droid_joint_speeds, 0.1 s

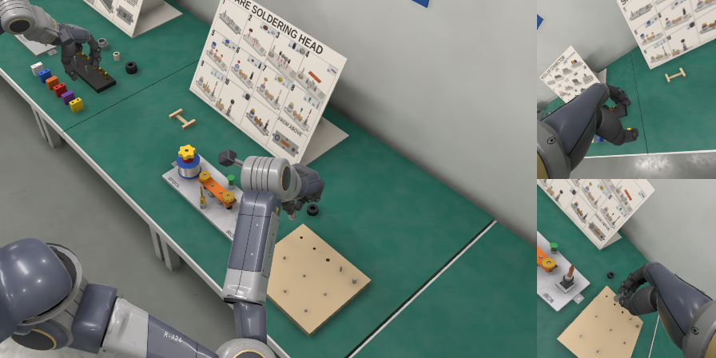R joints 50 72 -65 93 59 -79 20, 570 -220 155, 2 1 -100, 97 25 2, 1, tips 14 37 124, 24 55 126, 6 52 124, -10 42 56, -22 42 51. L joints 84 102 -83 103 81 -64 39, 481 398 193, 0 0 -100, -97 -26 1, 48, tips 15 -15 124, 24 -78 125, 6 -78 125, -10 -40 66, -21 -39 60. Torso joints 507. Base. Camera 10 -756 1097, 45 49 -74, 73 -68 0

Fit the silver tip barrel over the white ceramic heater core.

[-0.52, 0.22, 0.03, 0.29, -0.19, -0.31, 0.76, 1.00, 0.000, 0.000, 0.000, 0.000, 0.000, 0.000, 0.000, 0.000, 0.000, 0.000, 0.000, 0.000, 0.000, 0.000, 0.000, 0.00, -0.01, -0.01, 0.01, -0.02, 0.01, 0.01, 0.49, 0.000, 0.000, 0.000, 0.000, 0.000, 0.000, 0.000, 0.000, 0.000, 0.000, 0.000, 0.000, 0.000, 0.000, 0.000, 0.006, 0.000, 0.000, 0.00]
